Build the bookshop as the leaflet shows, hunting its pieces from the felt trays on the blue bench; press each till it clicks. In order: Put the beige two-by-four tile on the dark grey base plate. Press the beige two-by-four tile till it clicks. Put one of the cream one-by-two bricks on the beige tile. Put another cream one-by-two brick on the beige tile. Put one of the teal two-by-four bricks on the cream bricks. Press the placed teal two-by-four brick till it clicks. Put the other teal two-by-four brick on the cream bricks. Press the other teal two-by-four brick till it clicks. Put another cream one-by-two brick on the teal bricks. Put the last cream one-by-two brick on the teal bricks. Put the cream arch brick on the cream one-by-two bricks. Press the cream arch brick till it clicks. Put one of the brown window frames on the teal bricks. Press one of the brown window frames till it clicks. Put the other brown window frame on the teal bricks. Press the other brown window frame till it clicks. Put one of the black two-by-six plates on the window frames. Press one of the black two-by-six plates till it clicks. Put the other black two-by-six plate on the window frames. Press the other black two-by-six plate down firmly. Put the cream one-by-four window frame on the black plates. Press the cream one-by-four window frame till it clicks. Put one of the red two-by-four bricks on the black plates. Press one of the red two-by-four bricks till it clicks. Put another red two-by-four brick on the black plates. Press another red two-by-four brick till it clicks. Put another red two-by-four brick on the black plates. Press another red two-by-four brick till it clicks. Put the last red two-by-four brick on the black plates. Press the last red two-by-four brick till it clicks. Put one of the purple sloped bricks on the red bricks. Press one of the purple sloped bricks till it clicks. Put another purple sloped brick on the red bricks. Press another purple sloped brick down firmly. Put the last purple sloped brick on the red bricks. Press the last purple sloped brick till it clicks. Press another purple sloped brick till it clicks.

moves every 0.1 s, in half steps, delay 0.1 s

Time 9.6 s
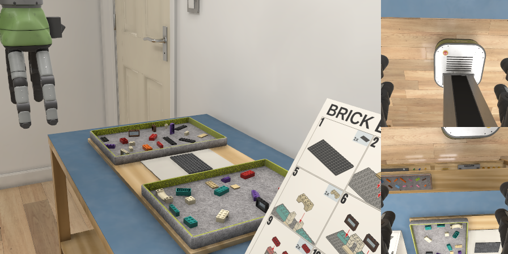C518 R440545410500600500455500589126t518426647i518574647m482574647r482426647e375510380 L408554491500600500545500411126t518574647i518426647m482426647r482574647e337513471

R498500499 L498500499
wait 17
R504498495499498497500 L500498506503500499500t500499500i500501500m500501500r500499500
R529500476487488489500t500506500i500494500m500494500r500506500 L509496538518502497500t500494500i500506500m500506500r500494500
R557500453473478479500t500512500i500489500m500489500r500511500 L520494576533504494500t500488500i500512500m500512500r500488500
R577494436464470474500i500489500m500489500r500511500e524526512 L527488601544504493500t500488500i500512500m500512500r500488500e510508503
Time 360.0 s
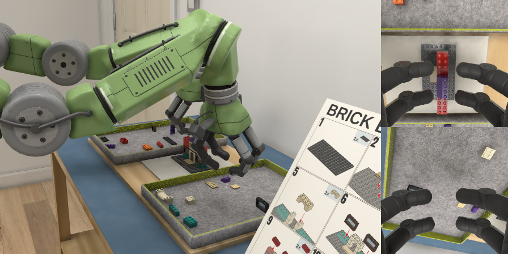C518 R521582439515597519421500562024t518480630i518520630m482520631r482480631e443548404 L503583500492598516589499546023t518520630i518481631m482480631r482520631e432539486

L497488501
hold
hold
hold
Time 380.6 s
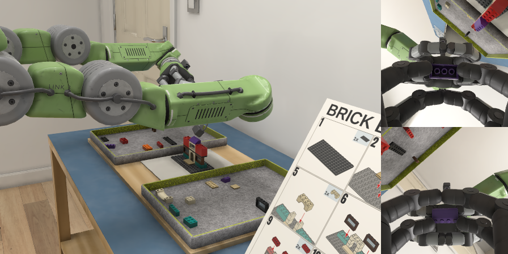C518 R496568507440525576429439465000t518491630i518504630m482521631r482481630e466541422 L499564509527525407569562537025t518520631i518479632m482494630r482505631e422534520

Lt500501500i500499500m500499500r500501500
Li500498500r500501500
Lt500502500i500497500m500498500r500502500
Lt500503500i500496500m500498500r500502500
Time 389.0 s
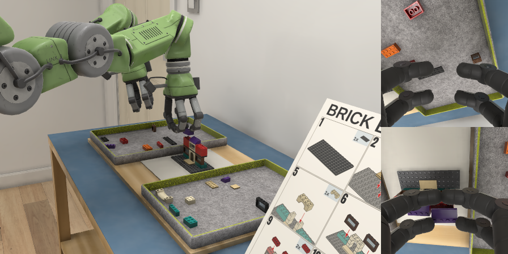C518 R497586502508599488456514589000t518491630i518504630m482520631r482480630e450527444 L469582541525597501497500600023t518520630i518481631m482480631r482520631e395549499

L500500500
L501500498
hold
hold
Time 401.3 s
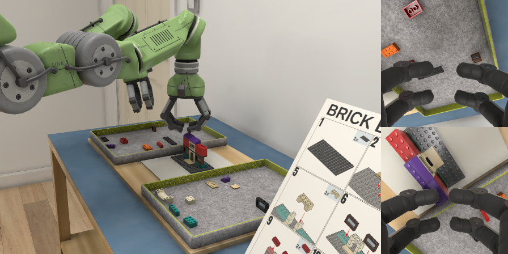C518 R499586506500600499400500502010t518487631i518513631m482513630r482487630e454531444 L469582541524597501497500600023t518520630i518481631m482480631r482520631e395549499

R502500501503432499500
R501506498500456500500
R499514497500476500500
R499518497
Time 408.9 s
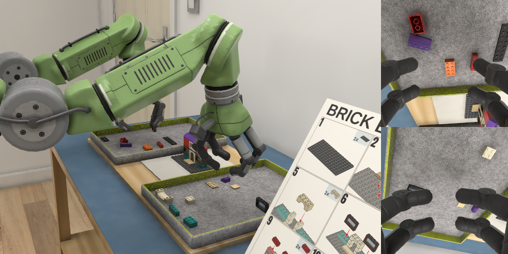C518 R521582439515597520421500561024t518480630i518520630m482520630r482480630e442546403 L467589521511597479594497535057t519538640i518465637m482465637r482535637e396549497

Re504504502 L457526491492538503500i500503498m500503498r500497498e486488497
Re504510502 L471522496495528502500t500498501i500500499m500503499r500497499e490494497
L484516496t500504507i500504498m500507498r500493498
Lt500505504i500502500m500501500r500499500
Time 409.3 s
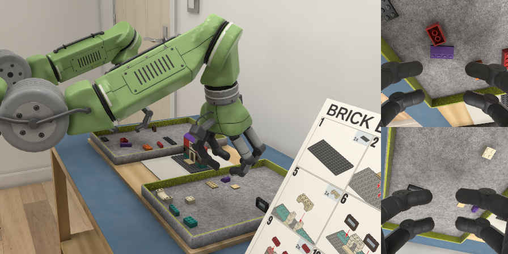C518 R521583439515597520421500561024t518480630i518520630m482520630r482480630e443547403 L458594520503596473600499510043t519529631i518470631m482471631r482529631e393548496

L498500499t499499497
Lm500498501r500502501
Lt500498496i500502499m500502499r500498499
Li500501500m500499500r500501500
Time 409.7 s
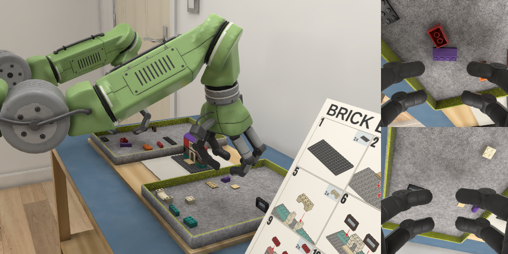C518 R521582439515597520421500561024t518480630i518520630m482520630r482480630e443547403 L458594520502596473600500508042t518530632i518472631m482472630r482528630e393548496

Lt500499499r500501500
Lm500499501
Lt500498500
hold
L498502499
L498518499
L498532499500502500500
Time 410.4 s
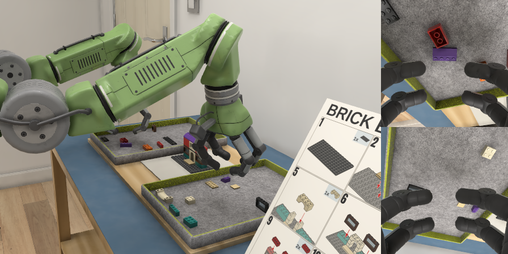C518 R521582439515597520421500561024t518480630i518520630m482520630r482480630e443547403 L458594520502596473600500508039t518528631i518472631m482472631r482528630e393548496

L498536499
L498530499
L498518499
hold
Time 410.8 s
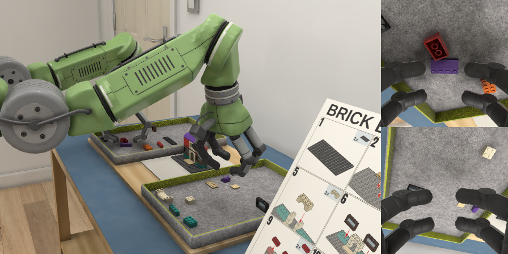C518 R521582439515597520421500561024t518480630i518520630m482520630r482480630e443547403 L458601520502596472600500507039t518528631i518473631m482472631r482528630e393552495

hold
Lt500497500i500503500m500503500r500498501
Lt500495500i500505500m500505500r500496501
Li500505500m500505500r500495500
Lt500497500i500505500m500505500r500495500
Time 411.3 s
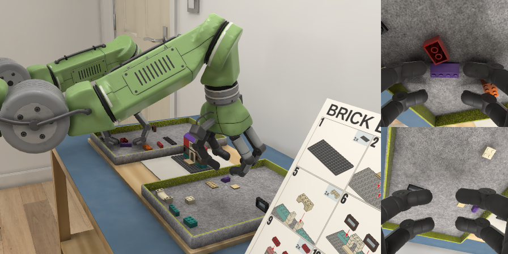C518 R521582439515597520421500561024t518480630i518520630m482520630r482480630e443547403 L458602520502596472600500507035t518525631i518475631m482474631r482527631e392552495

Lt500498500i500505500m500505500r500495500
Lt500498500i500505500m500505500r500495500
Lt500497500i500505500m500505500r500495500
Lt500502500i500501500m500505500r500495500
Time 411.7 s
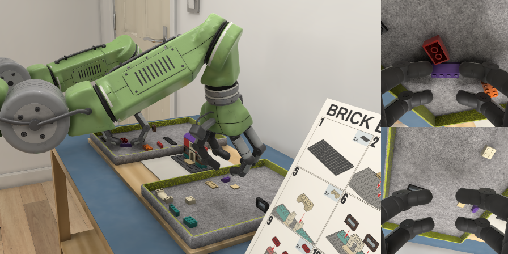C518 R521582439515597520421500561024t518480630i518520630m482520630r482480630e443547403 L458602520502596472600500507026t518522631i518480631m482480631r482521631e392552495

Lm500505500r500495500
Li500500499m500505500r500495500
Lm500505500r500495500
Lm500505500r500495500
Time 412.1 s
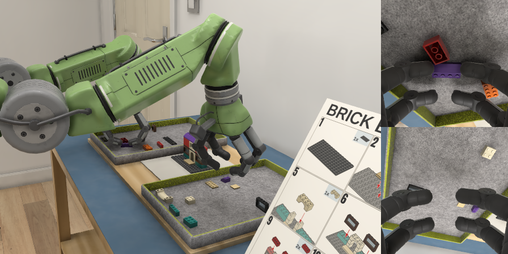C518 R521582439515597520421500561024t518480630i518520630m482520630r482480630e443547403 L458602520502596472600500507027t518524631i518481631m482486631r482515631e392552495

Lm500505500r500495500
Lm500505500r500495500
Lm500505500r500495500
Lm500505500r500495500
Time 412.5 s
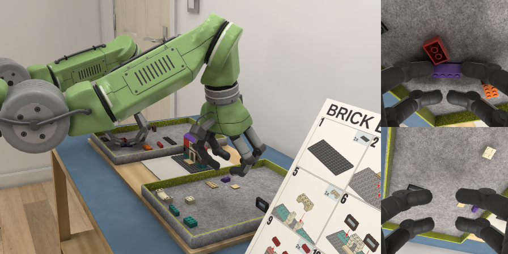C518 R521582439515597520421500561024t518480630i518520630m482520630r482480630e443547403 L458602520502596472600500507027t518524631i518481630m482491631r482510631e392552495

Lt500494499i500502500m500502499r500498499
Lt500492498i500506498m500504497r500495497
Lt500491500i500505500m500502499r500497499
Lt500496499i500503499m500503499r500497499
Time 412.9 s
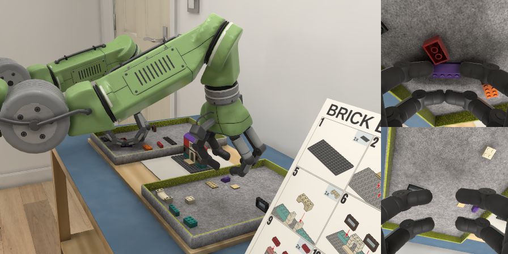C518 R521582439515597520421500561024t518480630i518520630m482520630r482480630e443547403 L458602520502596472600500507025t518522631i518480631m482494631r482507631e392552495

Lt500494497i500507496m500506497r500494497
Lt500493495i500511493m500510494r500491494
Li500511494
L498494499
L498488499i500510495
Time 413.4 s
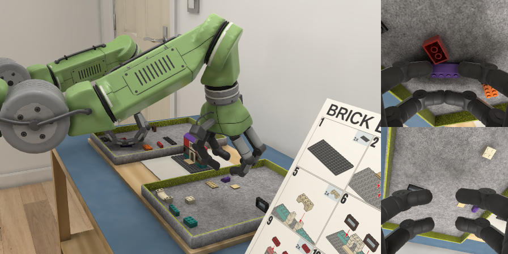C518 R521582439515597520421500561024t518480630i518520630m482520630r482480630e443547403 L458602520502596473600500507025t519521631i518480631m482495630r482506630e392552495

L498478499
L498470499
L498466499
L498468499
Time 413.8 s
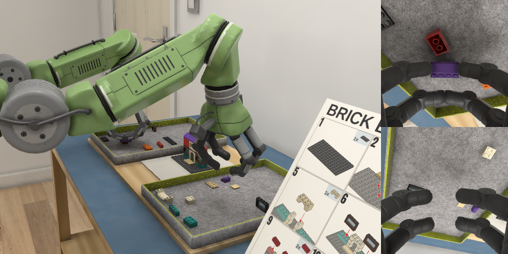C518 R521582439515597520421500561024t518480630i518520630m482520630r482480630e443547403 L458597520502596473600500507025t519520631i518479631m482495630r482506630e392550495

L498480499
L498492499
hold
hold
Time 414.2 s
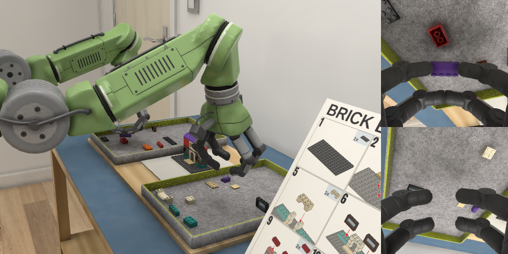C518 R521582439515597520421500561024t518480630i518520630m482520630r482480630e443547403 L458594520502596472600500507025t519520631i518479631m482495630r482506630e393547495

hold
L514490489499484497500
L531482480498466495500
L549474467498444490500
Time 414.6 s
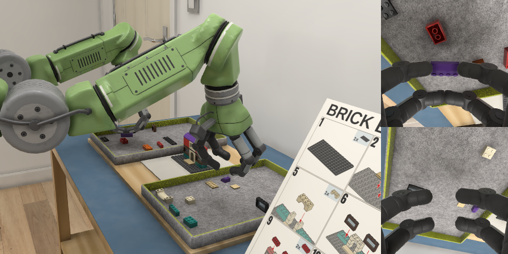C518 R521582439515597520421500561024t518480630i518520630m482520630r482480630e443547403 L460593518505596472599499514025t519520631i518479631m482495630r482506630e393547495

L562470458497430487500
L572468452497420485500
L575470451497418485500
L577474450497416485500
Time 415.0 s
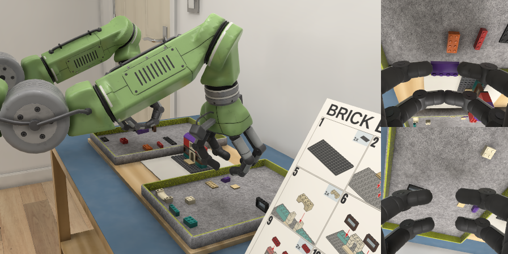C518 R521582439515597520421500561024t518480630i518520630m482520630r482480630e443547403 L474587510526594479580492560025t519520631i518479631m482495630r482506630e391549492

L577478450497416485500
L577482450497416485500
L576484449497416485500
L576486449495416484500
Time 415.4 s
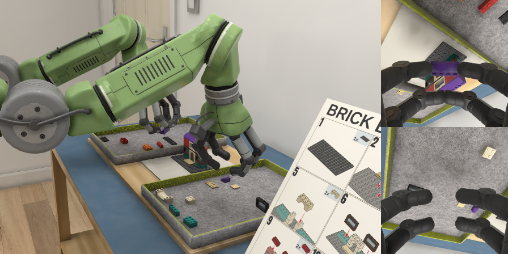C518 R521582439515597520421500561024t518480630i518520630m482520630r482480630e443547403 L490583501542591497532488594025t519520631i518479631m482495630r482506630e392550488

L575490451498418483500
L574494453497420485500
L568498454498424486500
L549510467498444490500
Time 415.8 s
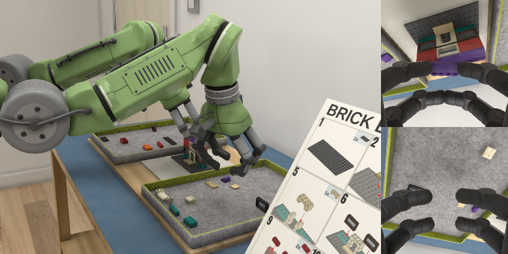C518 R521582439515597520421500561024t518480630i518520630m482520630r482480630e443547403 L506581491546586521474491596025t519520631i518479631m482495630r482506630e401548483

L528520481499468493500
L510516494499486497500
L500506500
hold
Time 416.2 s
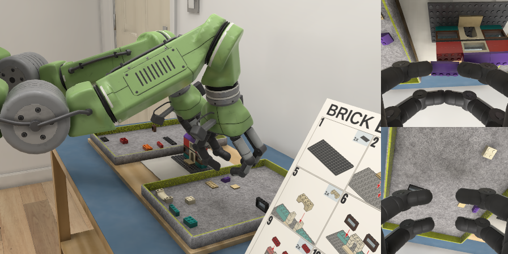C518 R522582439515597520421500561024t518480630i518520630m482520630r482480630e443547403 L512584488544585530454493588025t519520631i518479631m482495630r482506630e409547479

hold
hold
hold
L495508504
L495514506
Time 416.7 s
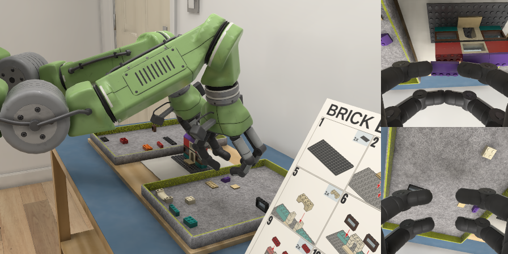C518 R521582439515597520421500561024t518480630i518520630m482520630r482480630e443547403 L512584488544585530454493588025t519520631i518479631m482495630r482506630e409547479

L495512506
L498504504
L497500501
L493500501
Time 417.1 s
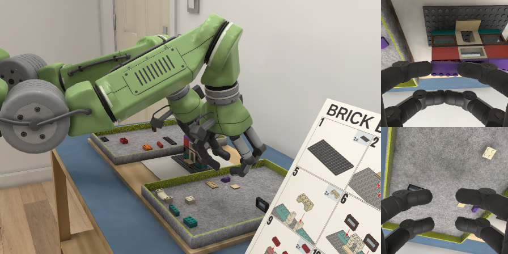C518 R521582439515597520421500561024t518480630i518520630m482520630r482480630e443547403 L511586489544585530454493588025t519520631i518479631m482495630r482506630e408548479

L495500502
L499500502
hold
hold
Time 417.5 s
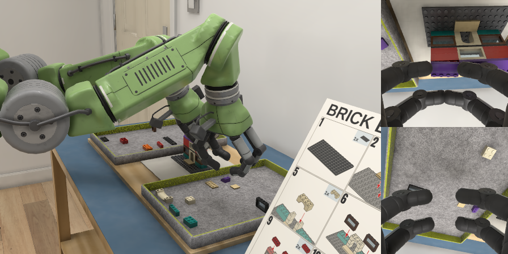C518 R521582439515597520421500561024t518480630i518520630m482520630r482480630e443547403 L511586489544585530454493588025t519520631i518479631m482495630r482506630e408548479

hold
L496498498t500495498i500508497m500506497r500494497
Lt500498499i500503499m500502499r500498499
Lt500501500i500499500m500499500r500501500
Lt500502500i500498500
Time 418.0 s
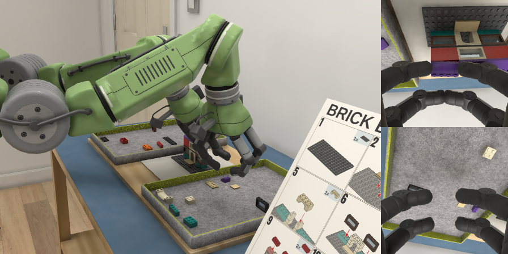C518 R521582439515597520421500561024t518480630i518520630m482520630r482480630e443547403 L511586489544585530454492588025t519521631i518479631m482494631r482507631e408548479

Lt500503500i500497500m500498500r500502500
Lt500504500i500494500m500492500r500508500
Lt500508501i500490500m500482500r500517500
Lt500504500i500493500
Lt500500499i500497500
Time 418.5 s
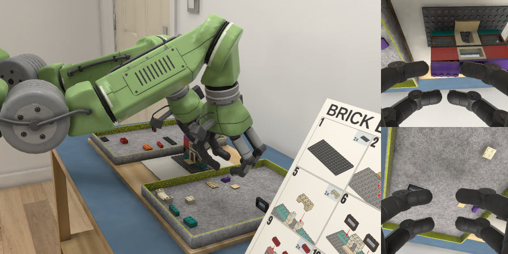C518 R521582439515597520421500561024t518480630i518520630m482520630r482480630e443547403 L511586489544585530454492588035t519525631i518474631m482487631r482514631e408548479

Li500502500
Li500504500
Li500504500
L497498501
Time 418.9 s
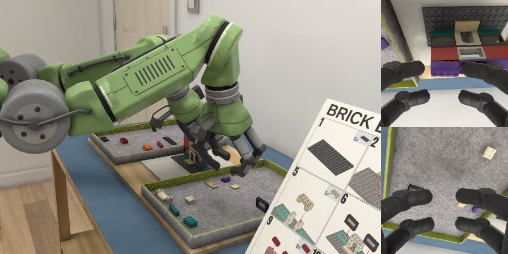C518 R521582439515597520421500561024t518480630i518520630m482520630r482480630e443547403 L511586489544585530454492588038t519526630i518472631m482475631r482525631e408548479

L497488501
L499480502499500502500t500497501i500503500m500503500r500497500
L502484501493500510500t500495501i500505500m500505500r500495500
L504496502485500520500t500496500i500505500m500505500r500495500
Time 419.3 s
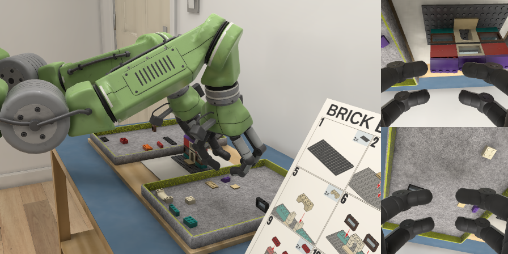C518 R521582439515597520421500561024t518480630i518520630m482520630r482480630e443547403 L511585489543585530454492588034t519525630i518475631m482476631r482525631e409547479

L506502505478498529500t500497500i500505500m500505500r500495500
L509506509474496538500t500497500i500505500m500505500r500495500
L510506507470496541500i500505500m500505500r500495500
L508504506471498539500t500497500i500505500m500505500r500495500
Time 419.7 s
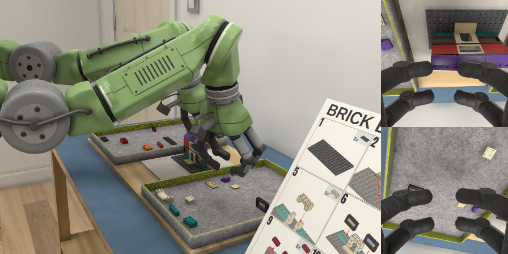C518 R521582439515597520421500561024t518480630i518520630m482520630r482480630e443547403 L512585490526595518454495589023t519520631i518481631m482482631r482519631e420539481

L506502505476498533500t500497500i500505500m500505500r500495500
L503500504483498525500t500496500i500506500m500505500r500495500e558462519
L499500502489498512500t500496500i500506500m500505500r500495500
Lt500496500i500506500m500505500r500495500
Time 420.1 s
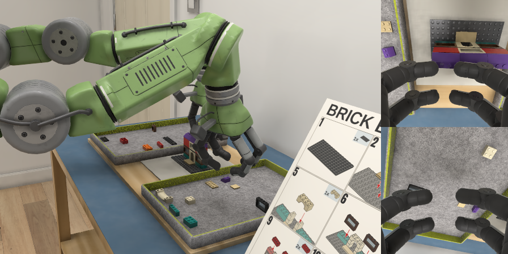C518 R522582439515597520421500561024t518480630i518520630m482520630r482480630e443547403 L513587490502600502453499588014t519516631i518486631m482487631r482513631e435527486

Lt500495500i500506500m500505500r500494500
L497500501t500495500i500506500m500506500r500494500
L497508501t500495499
Re504498502 L496518503t500495499e502520501
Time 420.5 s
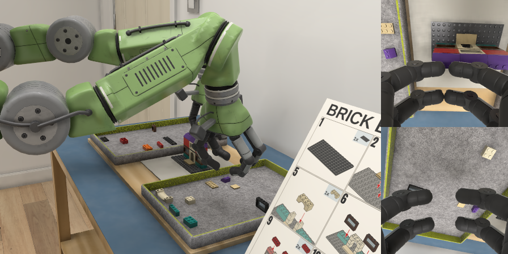C518 R521582439515597520421500561024t518480630i518520630m482520630r482480630e443547403 L513587490500600500453500588001t519511631i518493631m482493631r482507631e436527486

L493526501t500495500
L490532502t500496500i500501500
L491530500t500496497i500509495m500511492r500489492
L492528498t500490493i500519488m500520484r500479484
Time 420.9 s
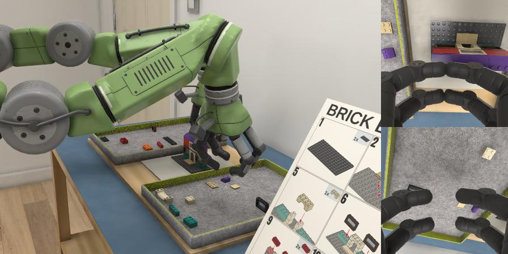C518 R521582439515597520421500561024t518480630i518520630m482520630r482480630e443547403 L513588490501600500453501588000t519507630i518494630m482494632r482507632e436529487

L496510500t500486490i500525482m500526477r500473477
L498492499502502501500i500524484m500526479r500474479
L500488500502514501500t500491495i500517490m500519485r500481485
L499488497501530498500t500499499i500503497m500505495r500496495
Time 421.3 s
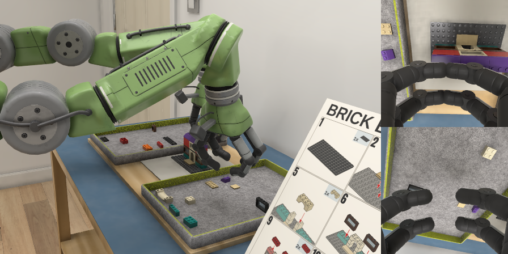C518 R522583439515597520421500561024t518480630i518520630m482520630r482480630e443547403 L513588490500600500453500588000t519506628i518496628m482495630r482505630e436529487

L497492492501550498500t500505501i500492501m500494500r500506500
L497494489500564500500t500506502i500491502m500492501r500507501
L497494487500578500500r500506501
L499494488500586500500t500502501m500496501
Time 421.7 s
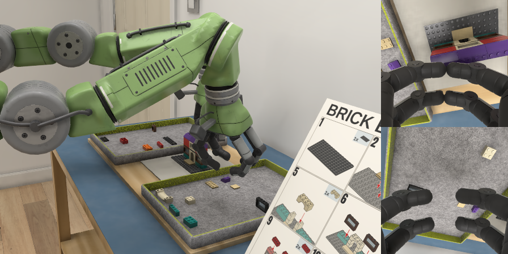C518 R521582439515597520421500561024t518480630i518520630m482520630r482480630e443547403 L513587489500600500483500598003t519510630i518492629m482491630r482509630e436529486

L497496487500590500500
L493498487500590500500
L490498488500590500500
L487500491500586500500
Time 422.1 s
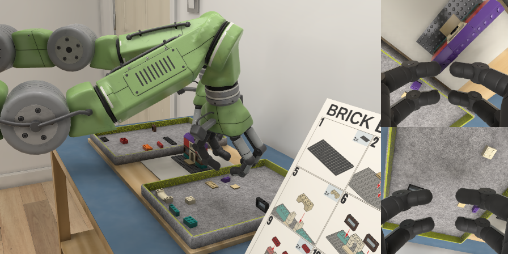C518 R522582439515597520421500561024t518480630i518520630m482520630r482480630e443547403 L513586486500600500543500590008t519512631i518488631m482488631r482512631e436532485

L488500492500576500500
L489502495500562500500
L493508496500540500500
L496518500500520500500
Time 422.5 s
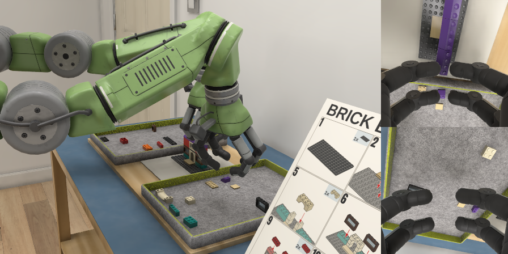C518 R521582439515597520421500561024t518480630i518520630m482520630r482480630e443547403 L512586485500600500583500555008t519512631i518488631m482488631r482512631e435535484

L496520500
L496518500500502500500t500498500i500502500m500502500r500498500
L493524501t500497499i500503499m500503499r500497499
L490534502t500495498i500505499m500505497r500495497
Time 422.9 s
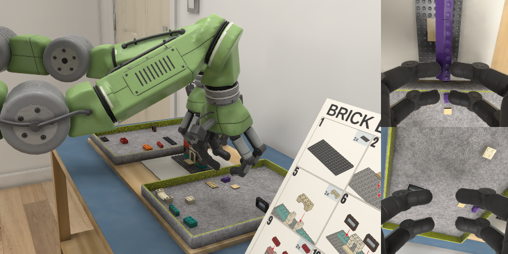C518 R521582439515597520421500561024t518480630i518520630m482520630r482480630e443547403 L511589484500600501588500547008t519512630i518488629m482488631r482512631e434537484

L490536502
L492530503t500497499i500504501m500502499r500498499
L496512503t500498499i500501502m500499501r500501501
L501496503t500500499i500499503m500496502r500504502
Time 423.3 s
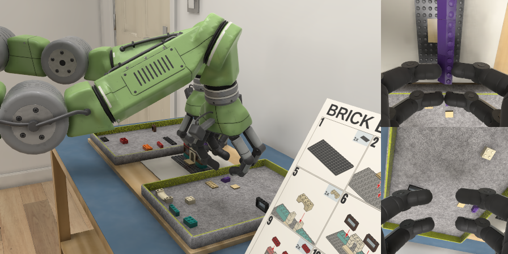C518 R521582438515597520421500561024t518480630i518520630m482520630r482480630e443547403 L511591484501600501588499547008t519513630i518489625m482492628r482508628e434538483

L501486503t500501500i500498503m500495502r500505502
L501476503t500502500i500497502m500495501r500505501
L497466501t500503500i500497500m500495500r500505500
L496460500t500505500i500493501m500492500r500508500
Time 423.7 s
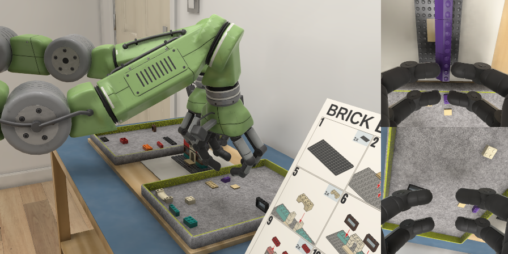C518 R522583439515597520421499561024t518480630i518520630m482520630r482480630e443547403 L511589485499600501588500547011t519514630i518487628m482488630r482512630e435536484

L496464498i500495502
L497472501t500503501i500496503
L497484501i500498502
hold
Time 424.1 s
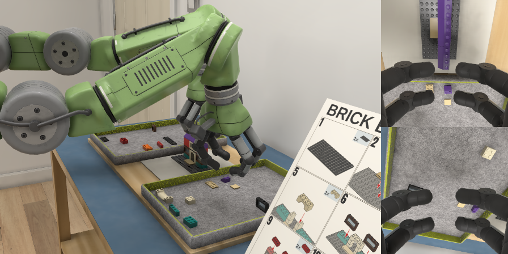C518 R521582439515597520421500561024t518480630i518520630m482520630r482480630e443547403 L511582484500600501588500547021t519519630i518482629m482481630r482519630e435533484

L497498501i500499500
hold
hold
hold
hold
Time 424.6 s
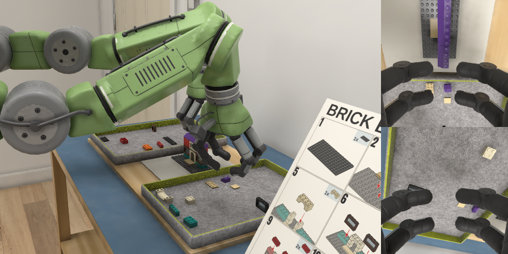C518 R521582439515597520421500561024t518480630i518520630m482520630r482480630e443547403 L511581484500600501588500547023t519520631i518480630m482480630r482520630e435532484

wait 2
L496500507500484500500t500495500i500505500m500505500r500496500
L495502513500466500500
L494504524500444500500r500496500
L493506530501428498500t500497500i500505500m500505500r500496500
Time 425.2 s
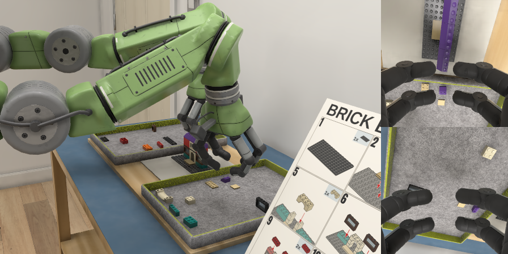C518 R521582439515597520421500561024t518480630i518520630m482520630r482480630e443547403 L511582486499600500580500560016t519515631i518484630m482484630r482517630e435532484

L491508540501410498500t500497500i500505500m500505500r500496500
L488508545500400500500i500505500r500496500
L487508547498394499500t500497500i500505500m500505500r500496500
L484508548500396500500t500497500i500505500m500505500r500496500
